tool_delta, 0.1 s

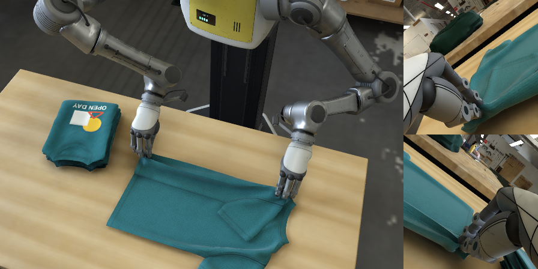R -167 1055 717, -11 93 -35, -29 -37 -88, 0, tips 17 44 134, 25 51 135, 7 54 136, -11 51 131. L 226 1056 585, -12 93 -35, 29 37 88, 0, tips 17 -43 135, 26 -55 136, 6 -54 137, -11 -51 131. Base. Camera 1908, 0 80 60, 100 0 0

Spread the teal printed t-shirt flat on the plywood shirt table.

R500477505502499500501t505538479i492478489m498486492r500500500 L500523504498500500500t506457477i492525488m499514492r500500500 B500500500
